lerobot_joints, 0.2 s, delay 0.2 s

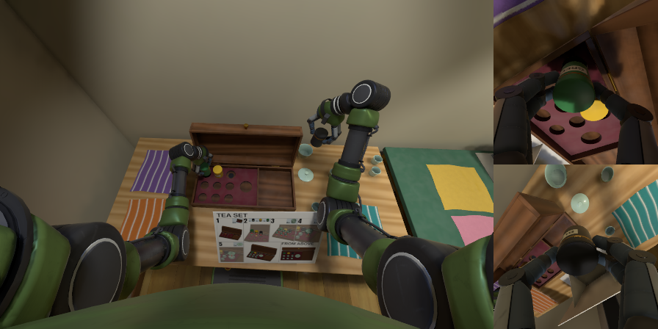R joints 10 24 110 37 -108 137, 580 -249 372, 0 0 -100, -62 -79 0, 41, tips 0 -28 145, 12 30 147, -12 29 146. L joints 8 8 82 30 -61 129, 569 241 88, 0 0 -100, 82 -57 0, 41, tips 0 28 145, 12 -29 146, -12 -29 146. Torso joints 775. Base. Head 3 60. Camera 101 3 963, 49 3 -87, 5 -100 0
{"right_j1.pos": 10.4, "right_j2.pos": 23.7, "right_j3.pos": 109.8, "right_j4.pos": 36.7, "right_j5.pos": -108.0, "right_j6.pos": 137.3, "right_grip.pos": 32, "right_thumb_x.pos": 0.0, "right_thumb_y.pos": -28.5, "right_thumb_z.pos": 145.1, "right_index_x.pos": 11.5, "right_index_y.pos": 29.6, "right_index_z.pos": 146.6, "right_middle_x.pos": -11.5, "right_middle_y.pos": 28.8, "right_middle_z.pos": 146.3, "left_j1.pos": 8.0, "left_j2.pos": 8.0, "left_j3.pos": 81.9, "left_j4.pos": 29.9, "left_j5.pos": -61.4, "left_j6.pos": 129.4, "left_grip.pos": 32, "left_thumb_x.pos": 0.0, "left_thumb_y.pos": 28.4, "left_thumb_z.pos": 145.0, "left_index_x.pos": 11.5, "left_index_y.pos": -29.1, "left_index_z.pos": 146.1, "left_middle_x.pos": -11.5, "left_middle_y.pos": -29.4, "left_middle_z.pos": 146.3, "t1.pos": 774.9, "forward.pos": 0.0, "left.pos": 0.0, "turn_left.pos": 0.0, "pan.pos": 2.9, "tilt.pos": 60.2}

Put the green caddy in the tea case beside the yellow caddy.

{"right_j1.pos": 10.4, "right_j2.pos": 23.7, "right_j3.pos": 109.8, "right_j4.pos": 36.7, "right_j5.pos": -108.0, "right_j6.pos": 137.4, "right_grip.pos": 20, "right_thumb_x.pos": 0.0, "right_thumb_y.pos": -18.4, "right_thumb_z.pos": 142.9, "right_index_x.pos": 11.5, "right_index_y.pos": 20.1, "right_index_z.pos": 144.7, "right_middle_x.pos": -11.5, "right_middle_y.pos": 20.4, "right_middle_z.pos": 144.4, "left_j1.pos": 8.3, "left_j2.pos": 8.2, "left_j3.pos": 81.2, "left_j4.pos": 30.1, "left_j5.pos": -61.0, "left_j6.pos": 128.8, "left_grip.pos": 20, "left_thumb_x.pos": 0.0, "left_thumb_y.pos": 18.6, "left_thumb_z.pos": 142.9, "left_index_x.pos": 11.5, "left_index_y.pos": -20.4, "left_index_z.pos": 144.2, "left_middle_x.pos": -11.5, "left_middle_y.pos": -20.6, "left_middle_z.pos": 144.4, "t1.pos": 774.9, "forward.pos": 0.0, "left.pos": 0.1, "turn_left.pos": 0.0, "pan.pos": 3.0, "tilt.pos": 60.2}
